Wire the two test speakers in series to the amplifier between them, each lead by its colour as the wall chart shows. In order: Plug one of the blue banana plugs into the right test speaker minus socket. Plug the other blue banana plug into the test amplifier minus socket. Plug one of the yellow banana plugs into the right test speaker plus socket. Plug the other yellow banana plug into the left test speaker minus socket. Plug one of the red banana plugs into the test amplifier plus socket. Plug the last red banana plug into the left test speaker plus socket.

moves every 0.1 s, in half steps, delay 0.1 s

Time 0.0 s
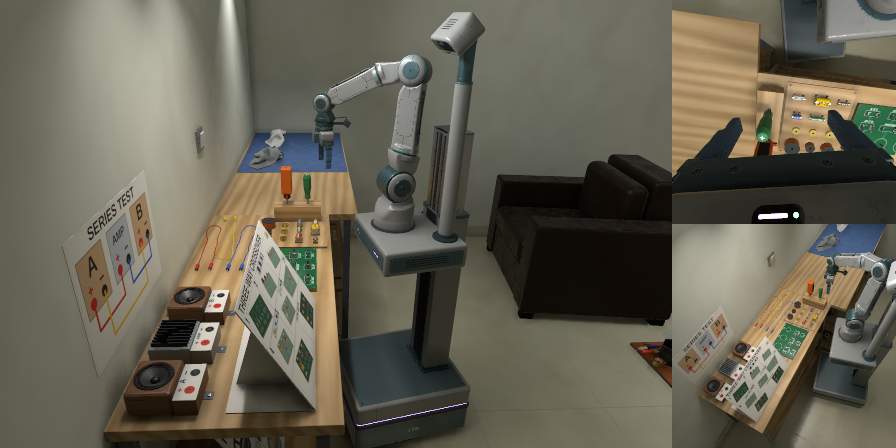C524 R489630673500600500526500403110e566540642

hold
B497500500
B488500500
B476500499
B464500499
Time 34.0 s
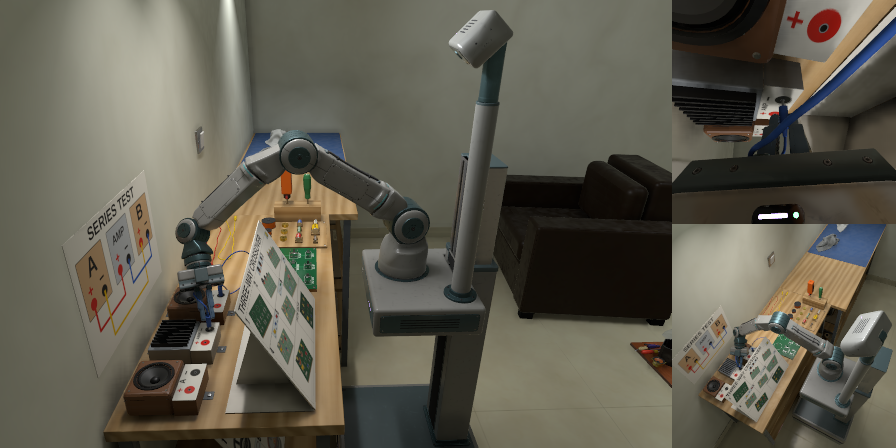C524 R422673481526573437592500539011e475579534

R500516500
R500518500
R500522500
R500524500
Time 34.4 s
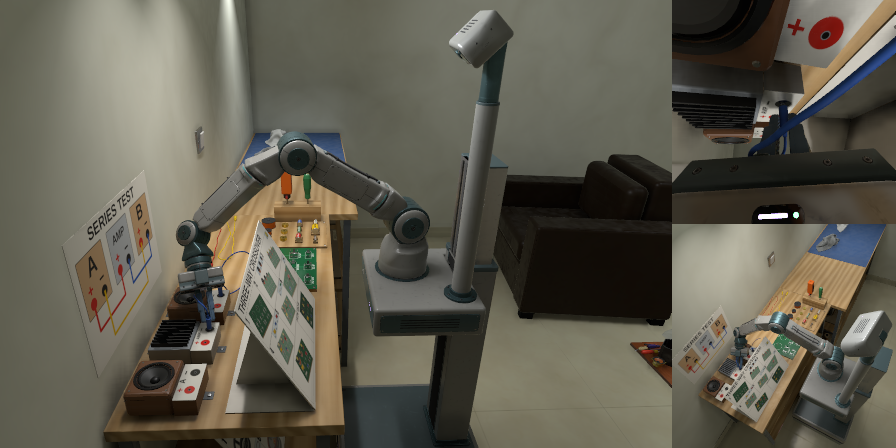C524 R422674481527572436592500539011e474580534

R500526500
R502526501
R502530501
R502534499
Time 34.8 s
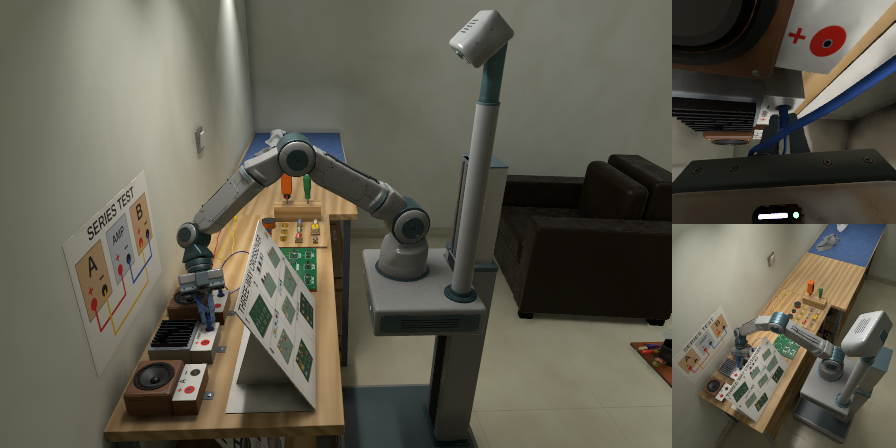C524 R422676481526572436592501539011e474582534

R498502499500500500500
R500500500502500499500
hold
hold
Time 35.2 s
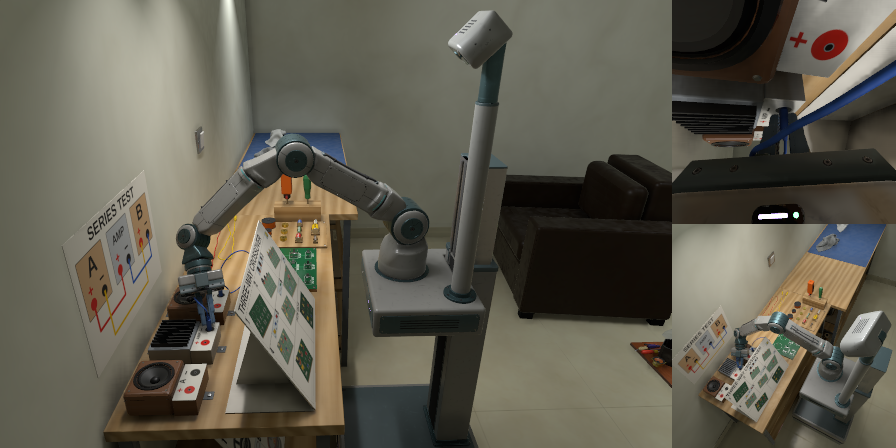C524 R421677481527572436592500539011e473582535

hold
hold
R501500498502500501500
R502498499
R502496499502500501500
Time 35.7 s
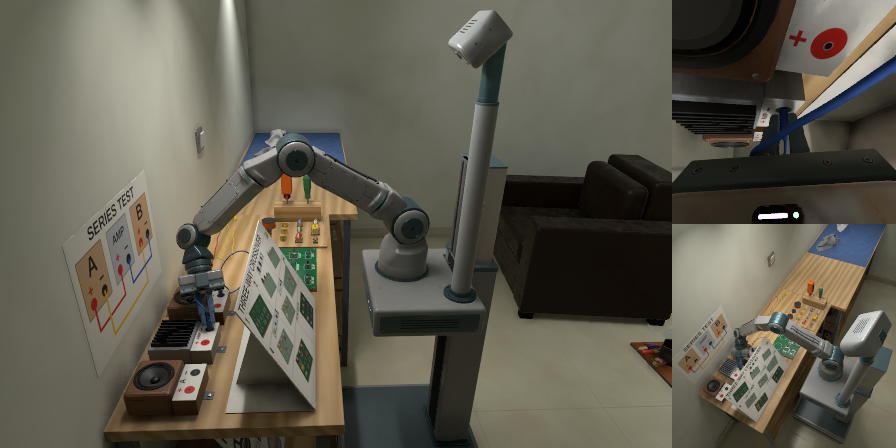C524 R422677481527573437592500539011e474581534

hold
hold
R502498501
hold
hold
R500498500500500500500
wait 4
R502500501500500500510
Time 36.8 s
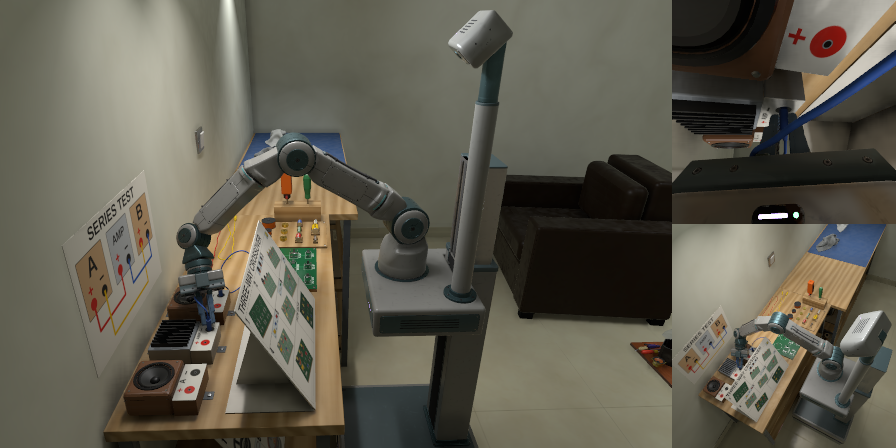C524 R422677481526573437592500538011e474581534

R502500501500500500508
hold
hold
hold
hold
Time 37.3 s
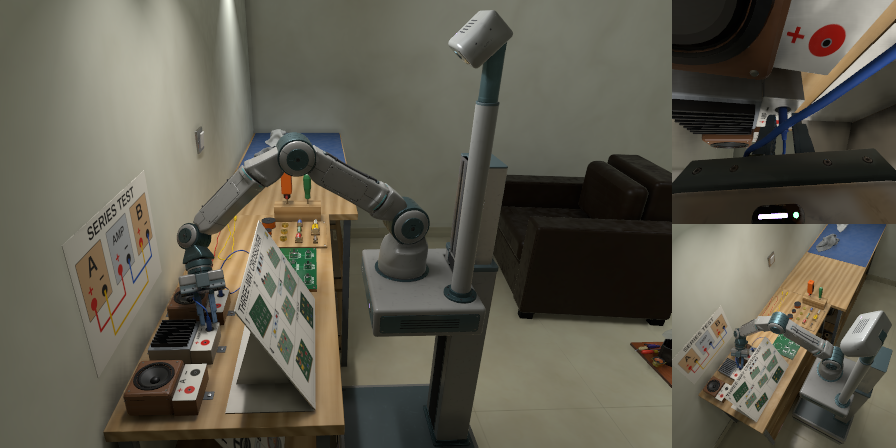C524 R422677481526573437592500539019e474581534

hold
R499498502
R496488507
R493476519
R489462542
R486454567
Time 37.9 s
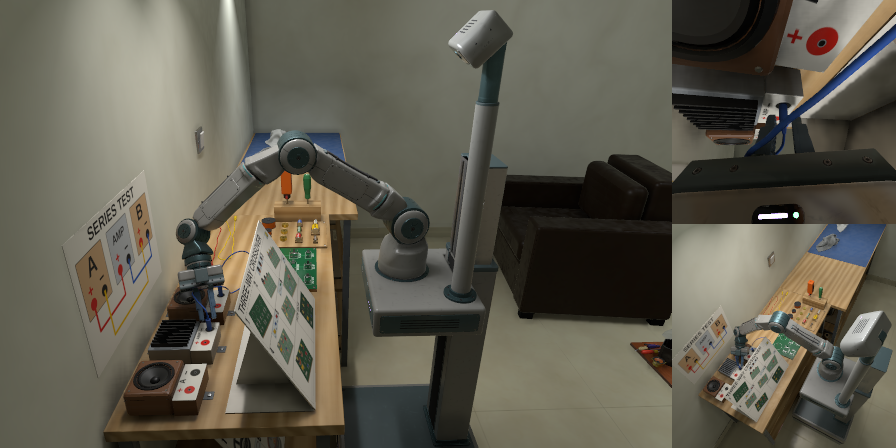C524 R421673484526573437592500539018e475580535

R480452590502498501500
R478456606506498502500
R477464616515498506500e511482530
R477472622522498510500e516480519
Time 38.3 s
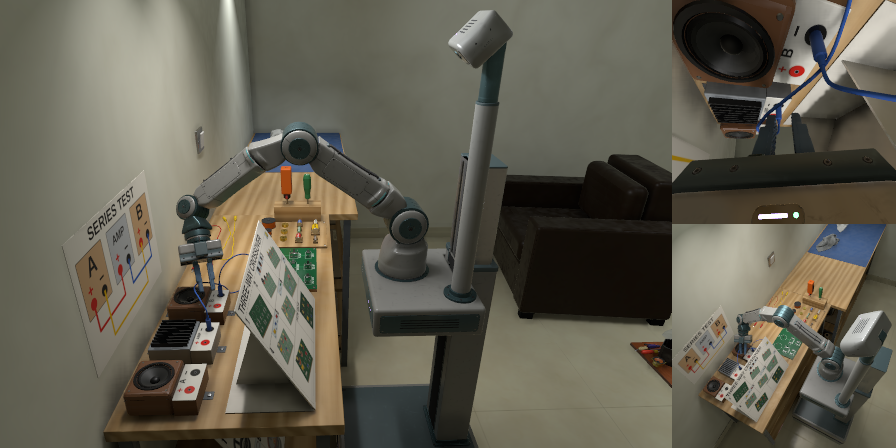C524 R416664504525576440592500539019e476576543

R479480625529498514500
R478484629535498516500
R478488629537498516500
R476490628537498516500
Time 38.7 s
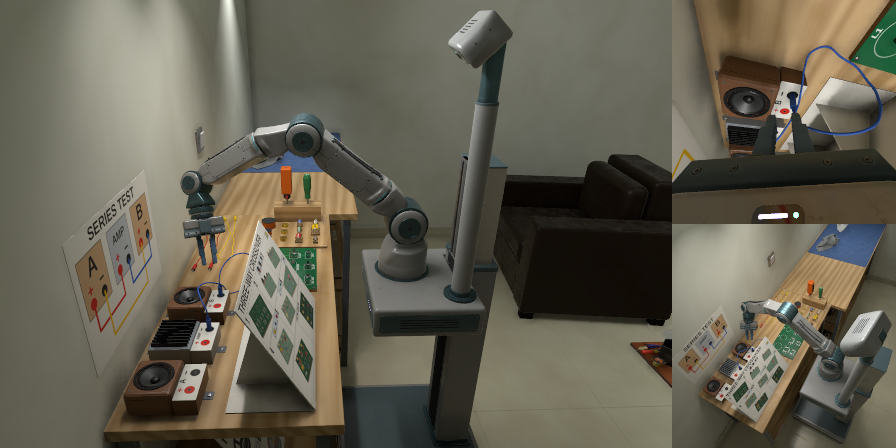C524 R411659531517589459591501540019e480571547

R475494630539498517500e510490503
R477494631539498517500e506492500
R478496629537498516500e503496503
R477498631537498518531e503498505
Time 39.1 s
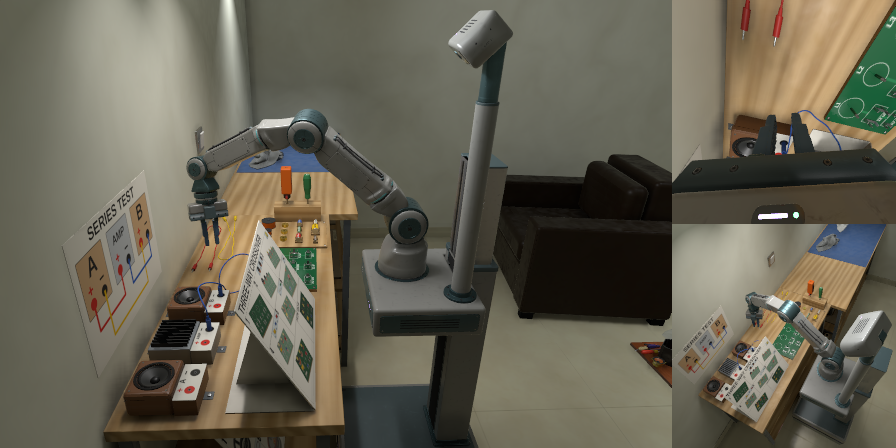C524 R406658558506599484591502542019e482569548

R477502632538498519500
R477502631539498517500
R477504631539496517500
R477506632538498519500
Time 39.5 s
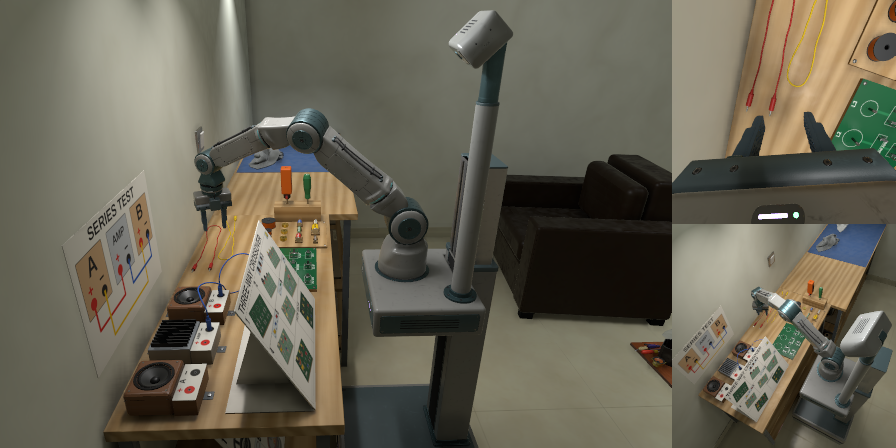C524 R401658586493599511590502543050e481570550

R477508631538498519500
R478510629539498517500e478524504
R478512629539498517500e474532503
R476514628538498519500e471538507
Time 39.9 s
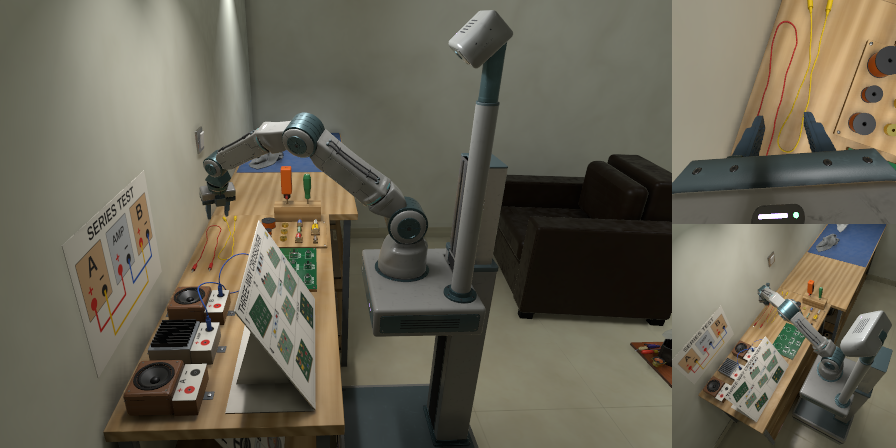C524 R396660614480591537589501545050e478573553

R478518629538496519500e468546512
R478522627537496518500e463556515
R477526622537498518500
R478530620537498518500
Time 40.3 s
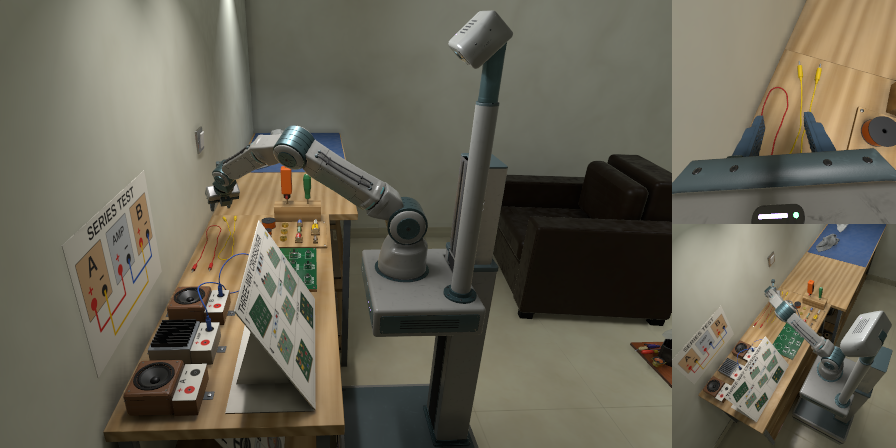C524 R391663641469575558588500547050e472583556

R479542615529498514500
R483552607522498510500
R486562589514498508500
R489568565
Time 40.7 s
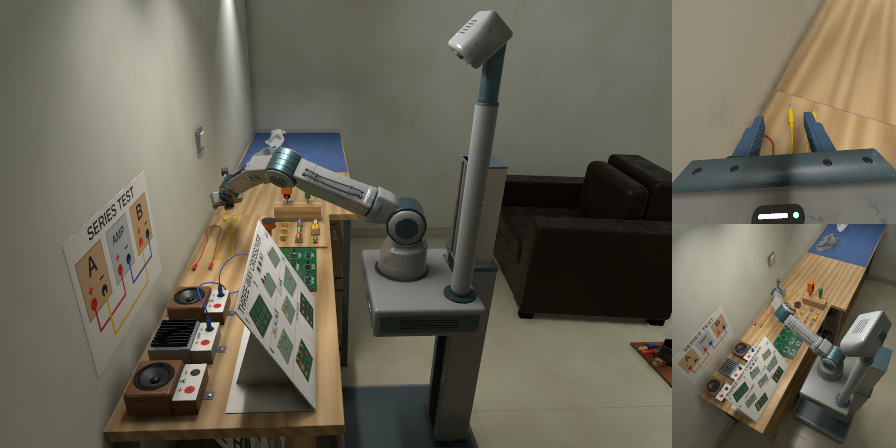C524 R387672665462559571588499547050e464600564

R493556535
R498540514
R499520502
hold
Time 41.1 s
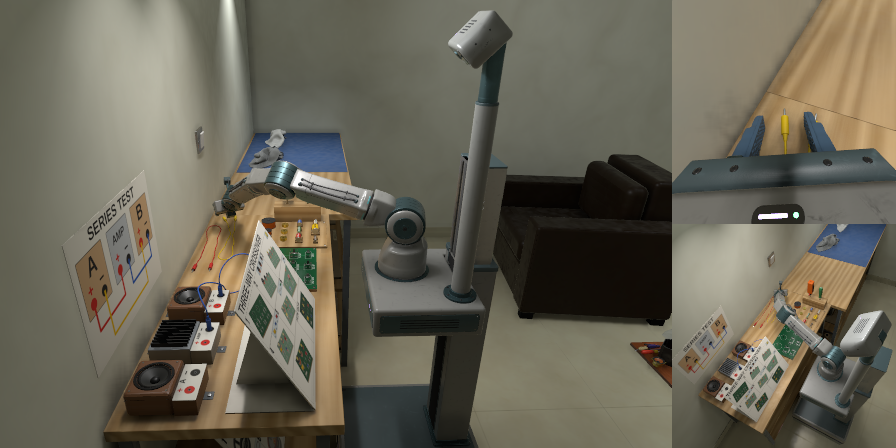C524 R385682672461558572588499548050e461612571

hold
hold
R500502500500500500478
R499504502500502500500
R499508504
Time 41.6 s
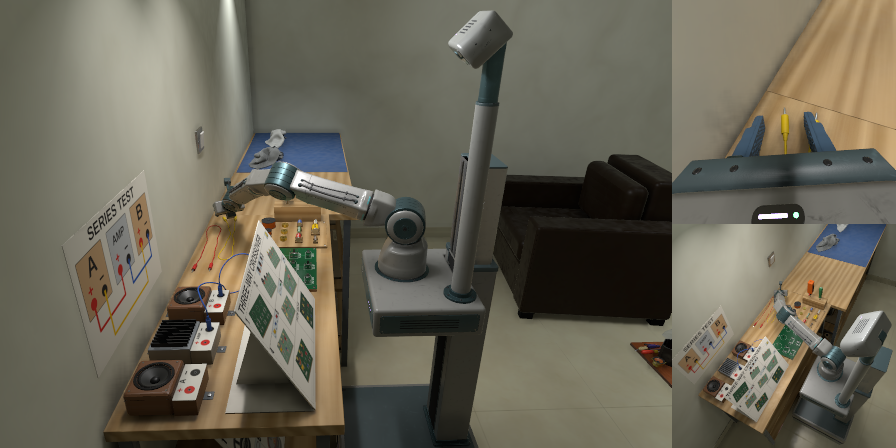C524 R385683672461558572588500548045e461613572

R497510503500504500500
R499510504
R498510501
R501512502
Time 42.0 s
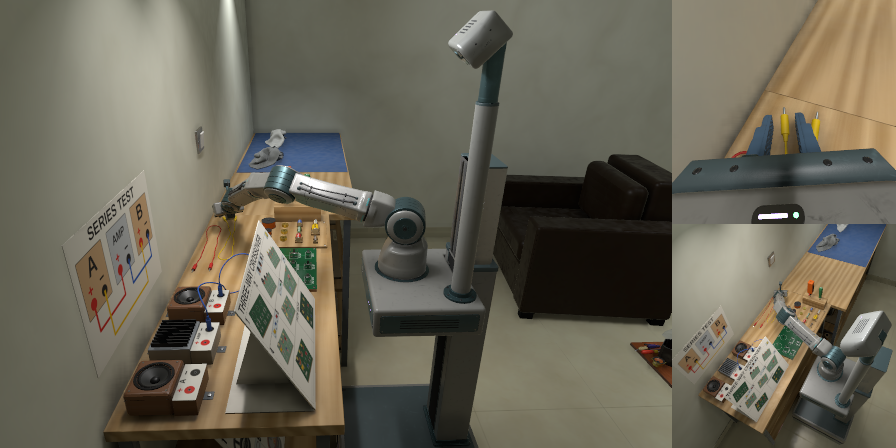C524 R385685673463558573589500546028e461616572

R501512502500502500500
R499512502
R498510499
R500510500
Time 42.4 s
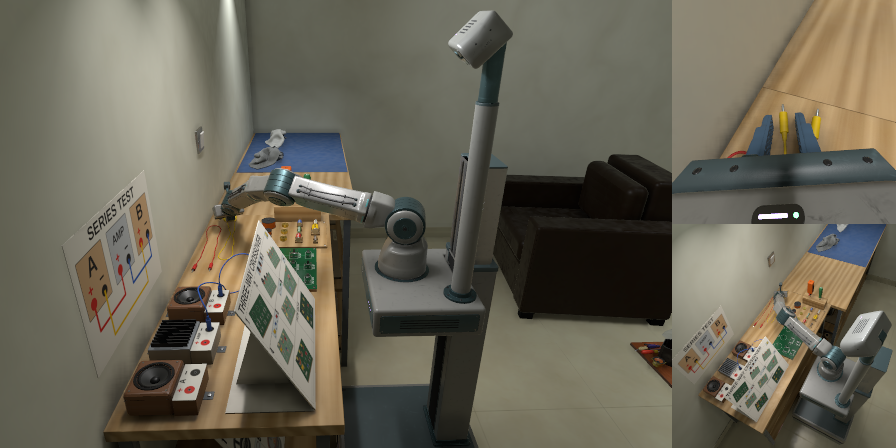C524 R385687673463558573589500545028e460618572

R500512500
R500512500
R500512500
R500512500
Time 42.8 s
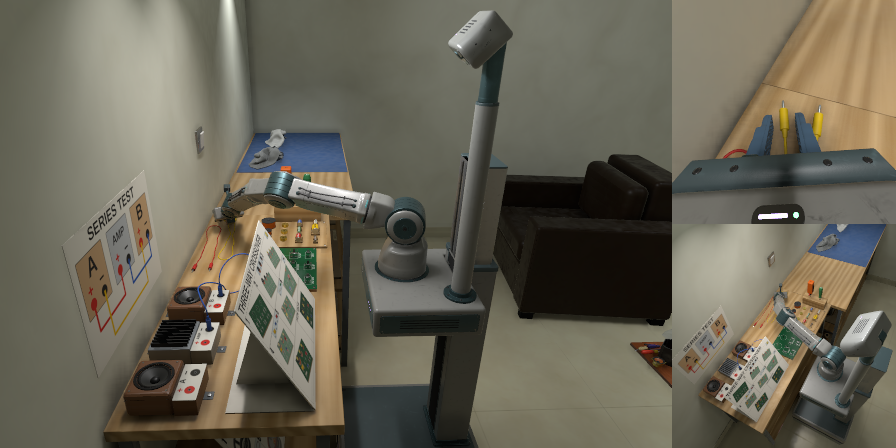C524 R385690673463558573589500545027e460620572

R500500500
hold
hold
hold
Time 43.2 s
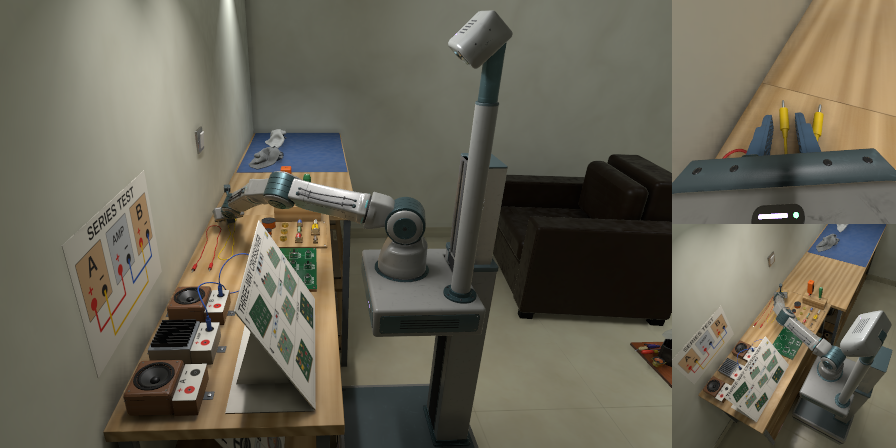C524 R384690673463558573589500545027e460620572

hold
hold
R502500501500500500472
hold
hold
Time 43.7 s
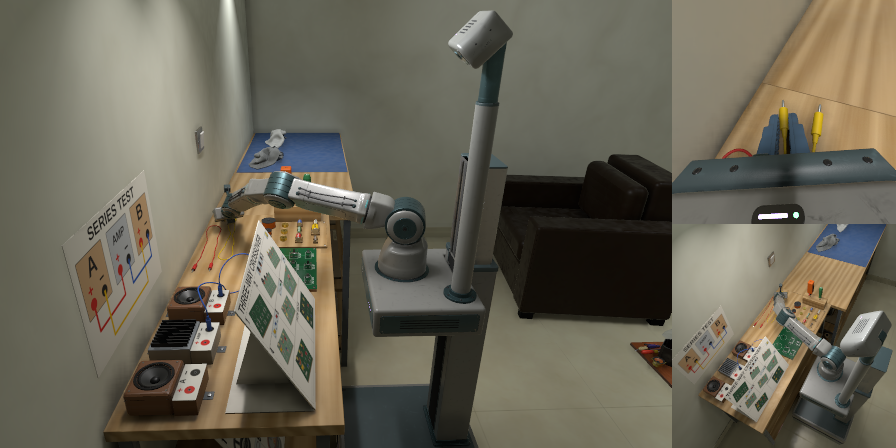C524 R385690673463558573589500545011e460620572

hold
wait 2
R498486501
R499468498
R500442485
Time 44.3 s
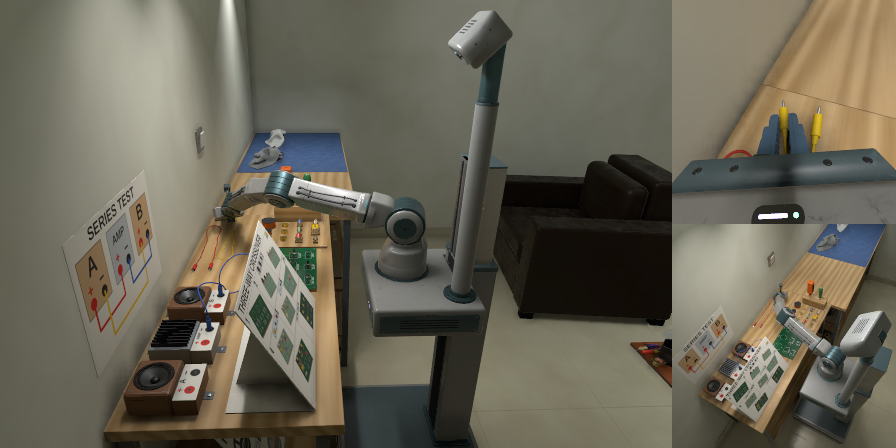C524 R384688673463558573589500545011e460619572

R502422469
R504408445496500499500
R508408424493502496500
R512418408484502491500
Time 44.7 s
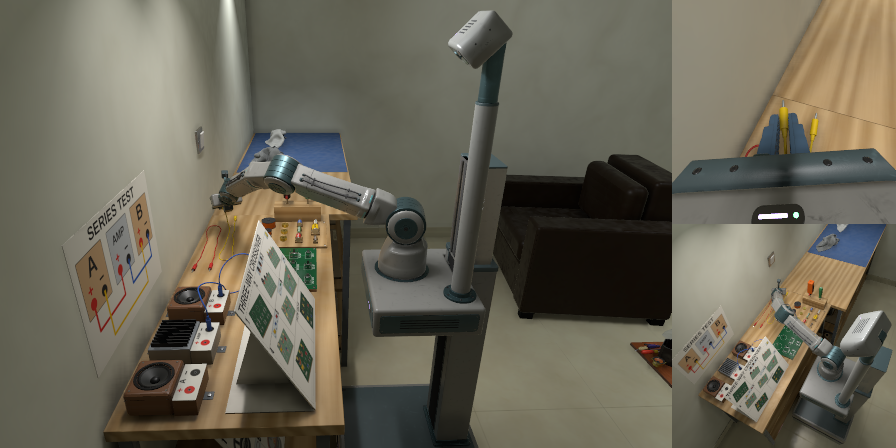C524 R385671665463559572589500545011e462606567

R513432398475502487500e540404467
R515440390469502485500e546412477
R517448382465502484500e546422483
R518456379463500484500e543434485
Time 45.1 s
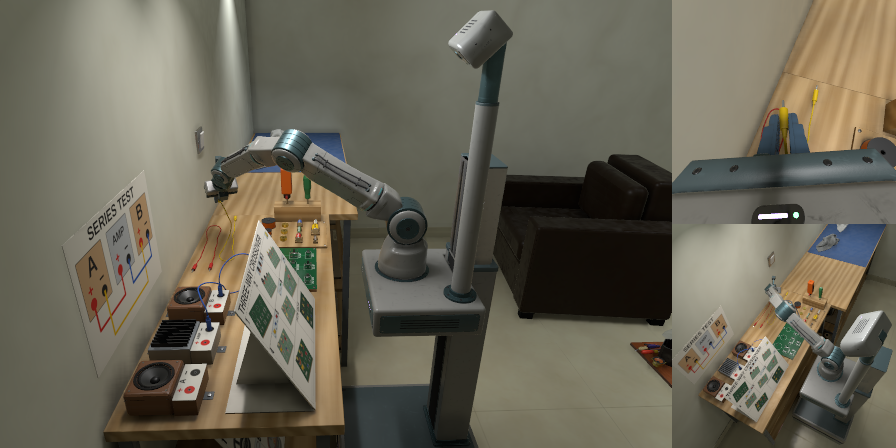C524 R389657643470574561590500544011e470586558

R519462377461500483500e537448485
R518468372461502483500e531460486
R519472368463502484500
R521478367463502482500
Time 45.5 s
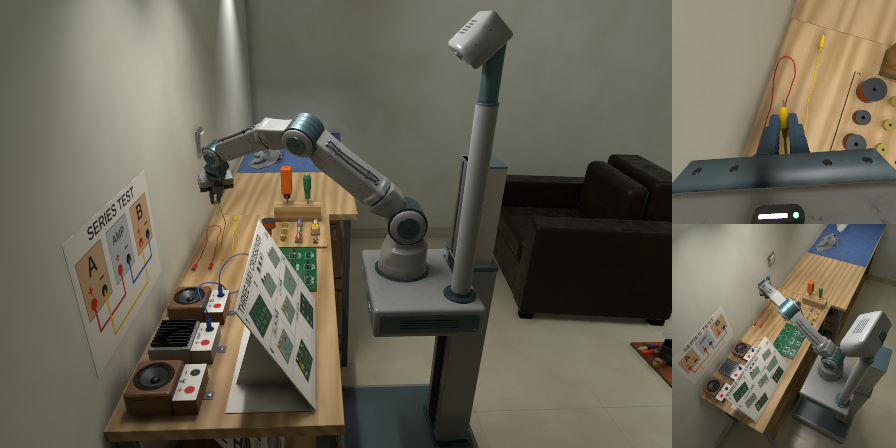C524 R393649616480590539590502544011e478573554

R521484367463502482500
R520490366463502484500
R522494365463500484500
R524498364461500483500e506494485
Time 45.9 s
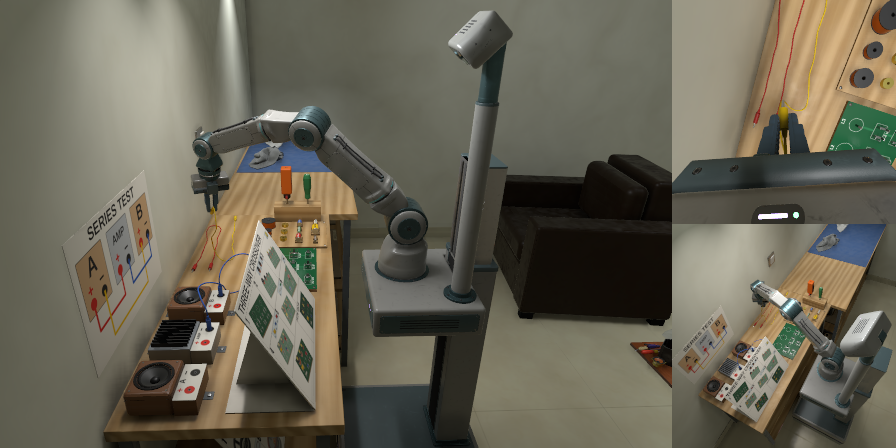C524 R398645588491599515591502542011e483568552

R524504366461502483500
R522508365463502484500
R524512366463502484500
R526518366463500484500
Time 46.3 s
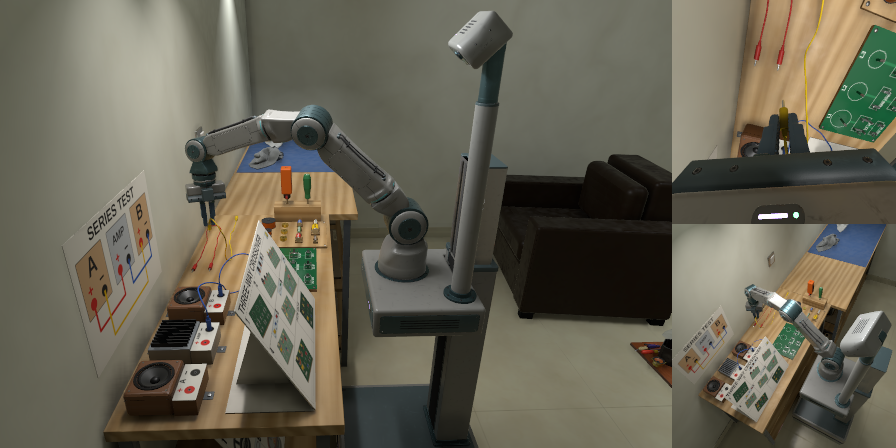C524 R404646560503599489591502542011e484567549

R525524368463500484500
R527532370463502484500e487512486
R530538373463502484500e483516485
R531546378467502485500e483518485
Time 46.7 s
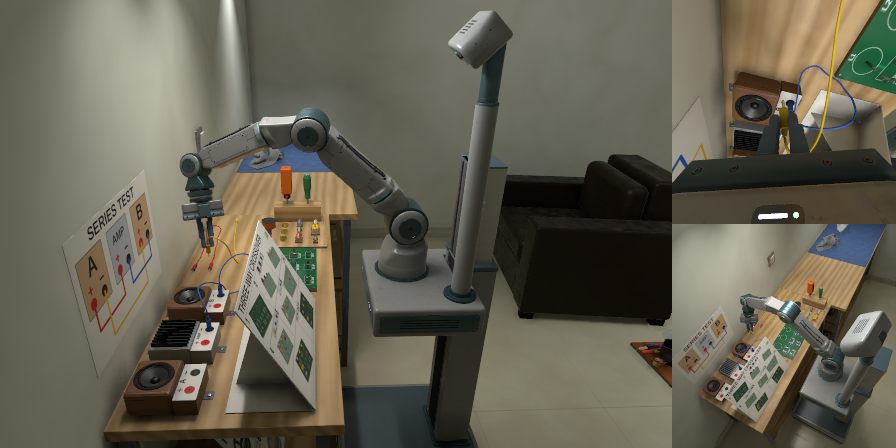C524 R410652533514592464591502541011e483568546

R530554388473502486500
R531560407482500491500
R531560430489500495500
R525548461
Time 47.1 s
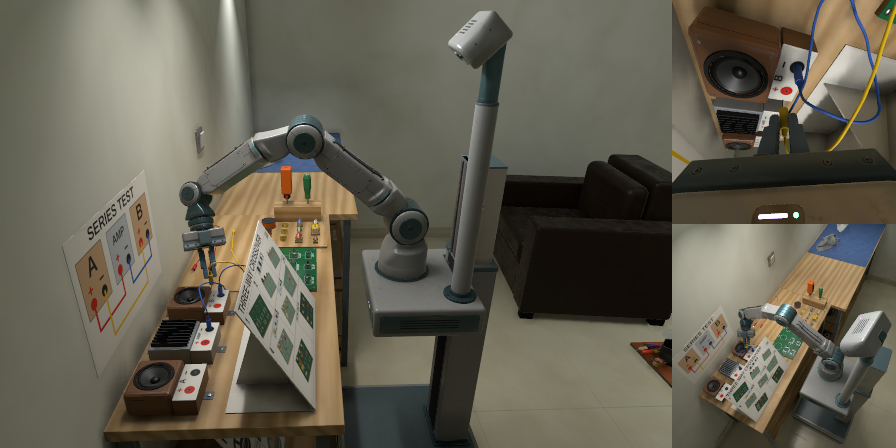C524 R417663511522583449591501541011e480572543

R517534484
R509518496
hold
hold
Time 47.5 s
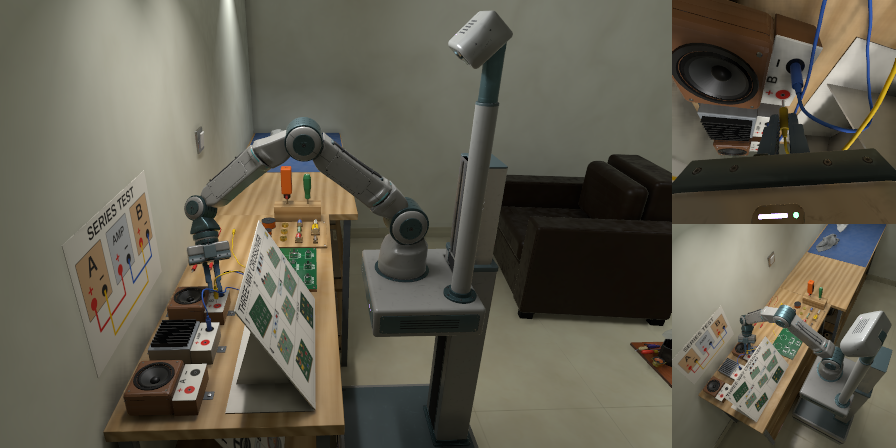C524 R420669507522582447592501540011e479573541

hold
hold
hold
R500500500
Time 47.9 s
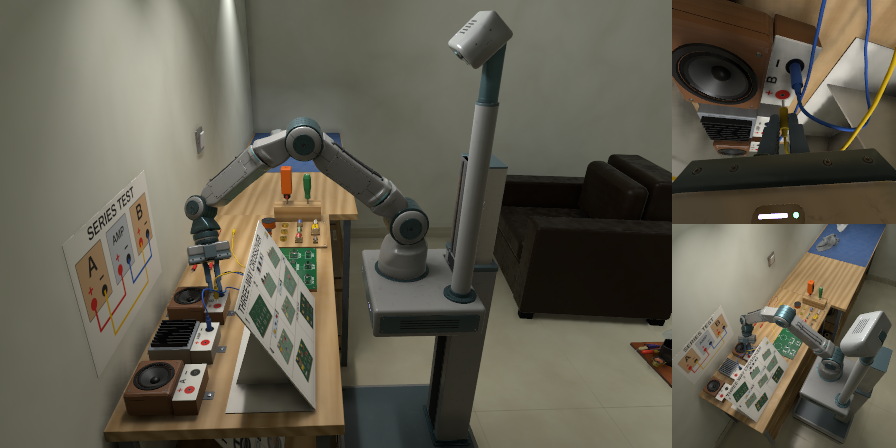C524 R420669507522582448592501540011e479573541

R501502498
R501506498
R501508498
R501508498
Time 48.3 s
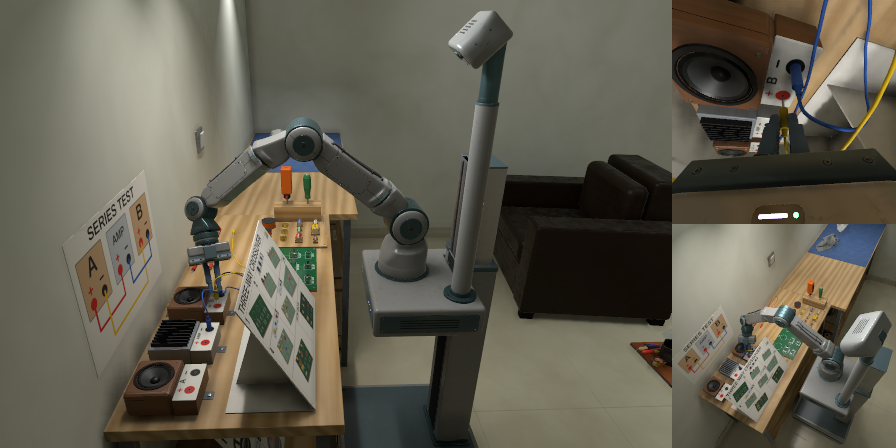C524 R420670507522582448592501540011e479573541

R500510500
R500510500
R500512500
R500512500
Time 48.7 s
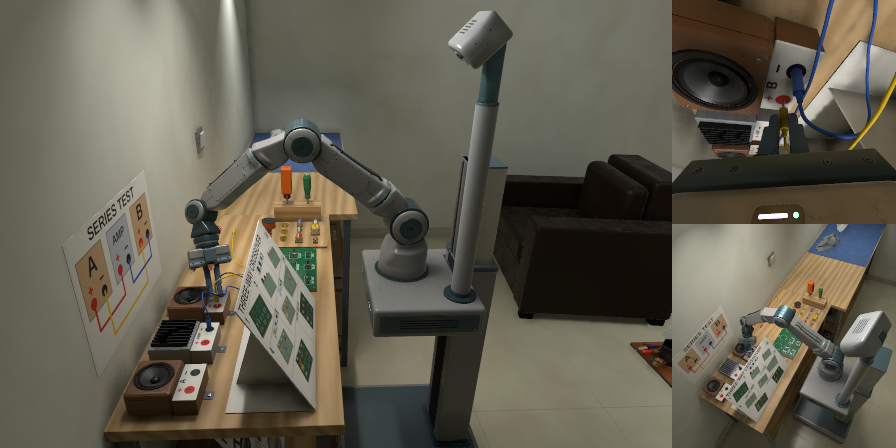C524 R420672507522582447592501540011e478574541

R500514500
R500514500
R501516498
R501514498
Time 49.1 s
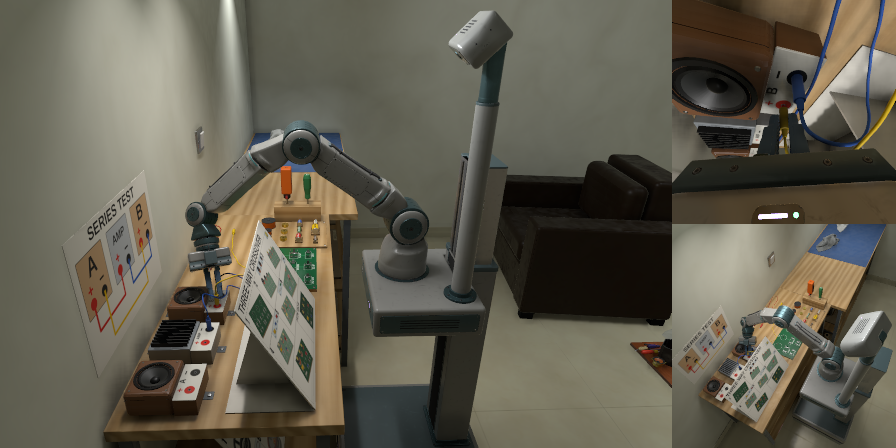C524 R420674507522582447592501540011e477575542

R501518498
R501522498500500500500
R501524498
R501522498
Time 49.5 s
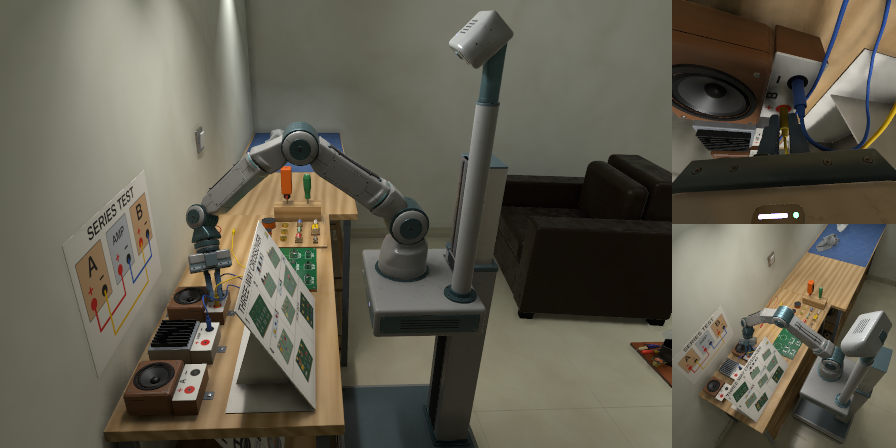C524 R420676507522582447592501540011e477576542

R501526498e494508490
R502530499e494510490
R502534499e494512492
R498500499502500501500e502496499
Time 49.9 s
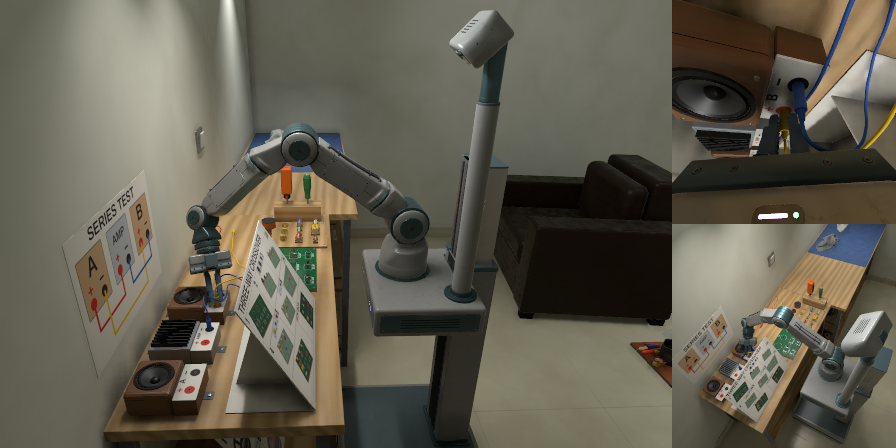C524 R420677507522581446592502540011e476577542

hold
hold
hold
hold
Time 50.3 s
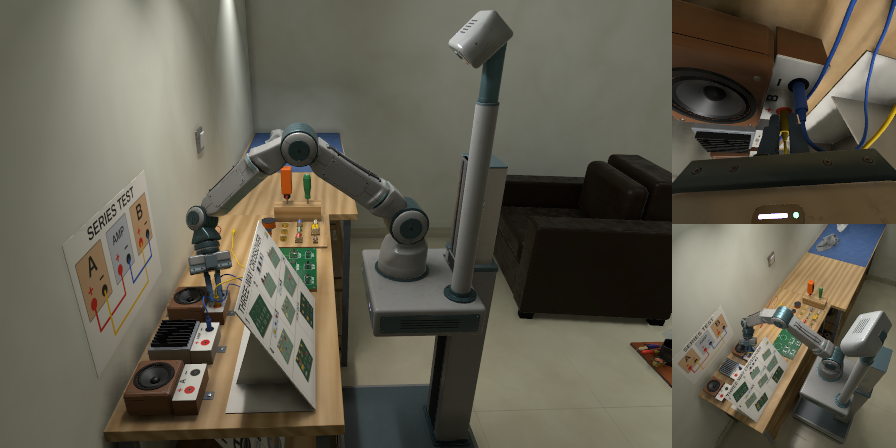C524 R420677507522582447592501540011e476576541

hold
R502496499502500501500
hold
hold
R502494501498500499500
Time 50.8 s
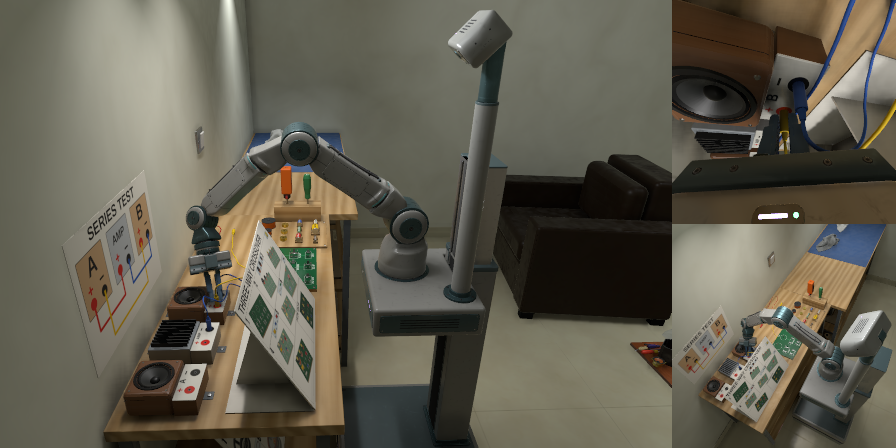C524 R420677507522582448592501540011e477576541

hold
hold
R500498500
R500502500
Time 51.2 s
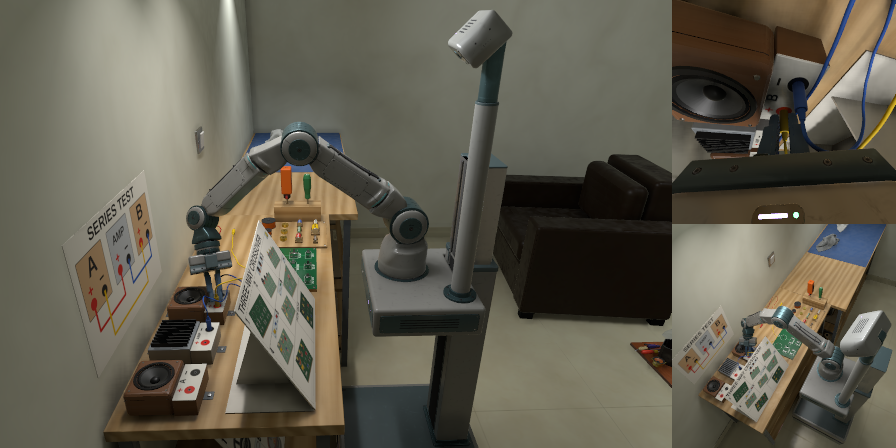C524 R420677507522582447592501540011e477576541

R502506501
R502512501
R502516501
R502522501
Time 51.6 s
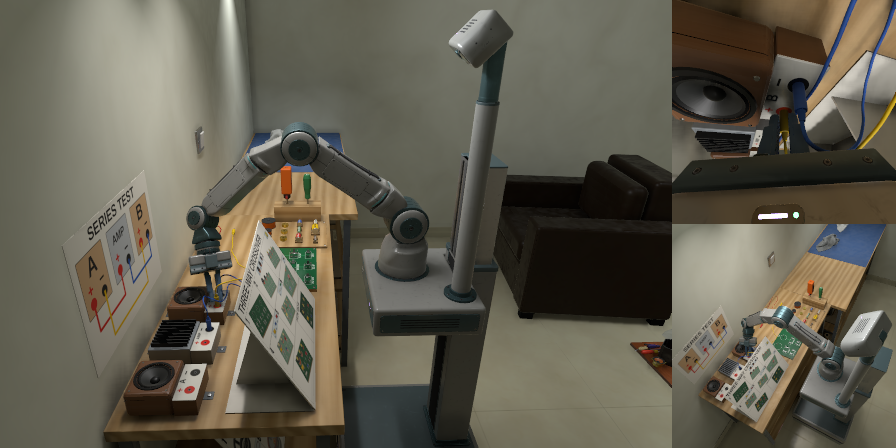C524 R420677507522582447592502540011e476576541

R502526501
R498502499500500500500
R500502500502500499500
hold
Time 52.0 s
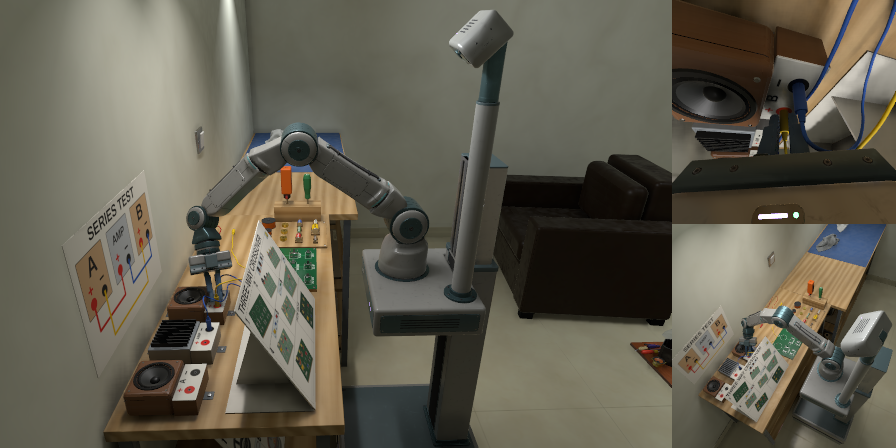C524 R420677507523581446592501540011e476577542

hold
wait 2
R502502499502500501500
hold
hold
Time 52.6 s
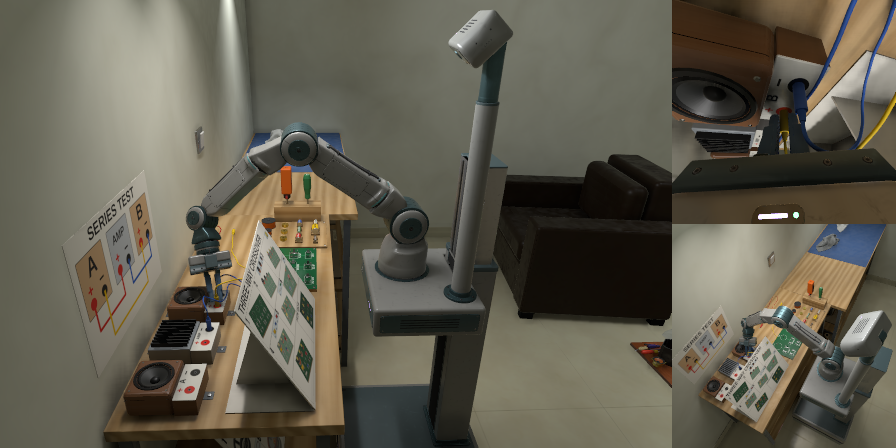C524 R420677507522582447592501540011e476576542

R500502500500500500510
R500502500500500500508
R500502500
hold
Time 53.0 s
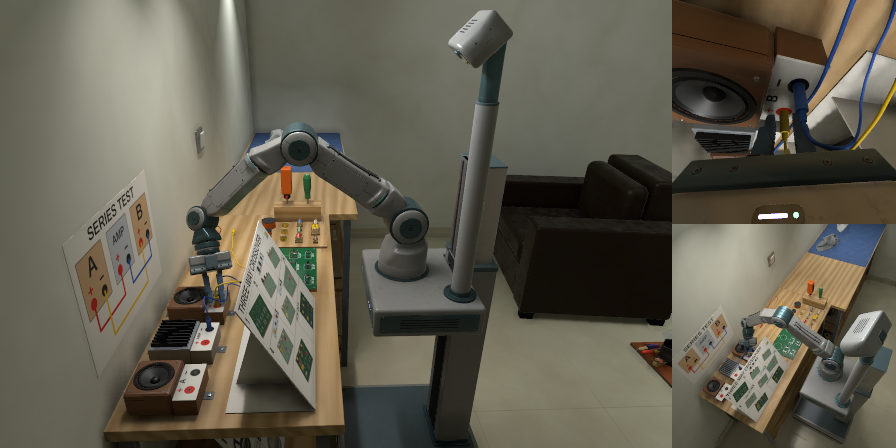C524 R420677507522582447592501540020e476576541

hold
hold
R503490505
R507476514
R516458531
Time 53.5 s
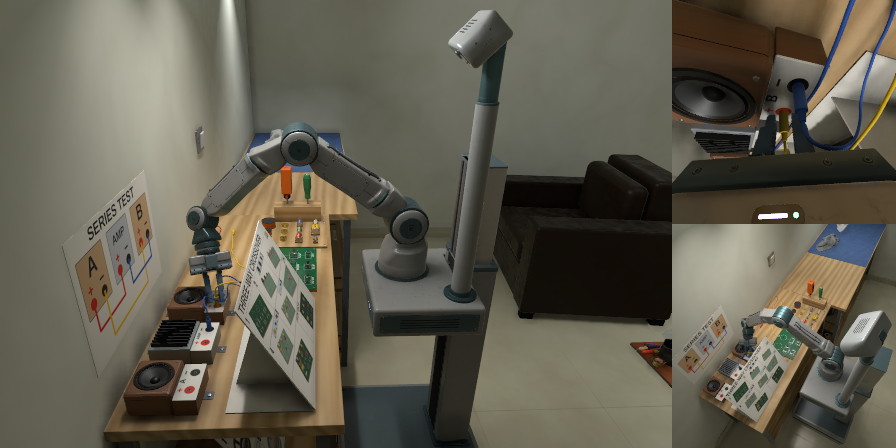C524 R420677507522582447592501540019e477576542

R526444550502500501500
R536434572508500502500
R541434586514502504500
R542444598525502507500
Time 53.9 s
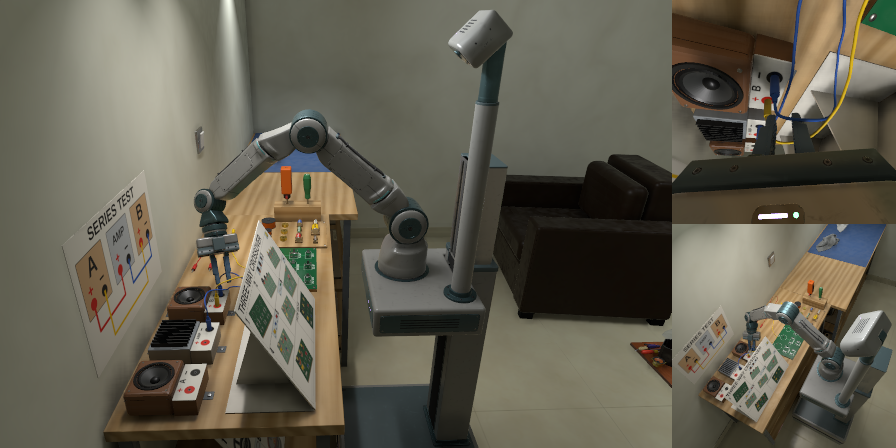C524 R425666517521584449592501540019e484567546

R539452608537502510500e570442494
R534460613542504511500e570450488
R528466617546504513500
R522472626546504513500
